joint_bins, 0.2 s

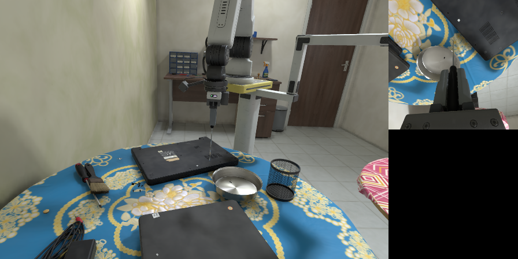R joints -23 27 129 0 25 -102, 419 129 200, -1 0 -100, -82 -57 1, 11. Camera 924 524 401, -69 -64 -34, -69 72 4

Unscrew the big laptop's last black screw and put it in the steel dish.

137 128 131 128 126 201 0
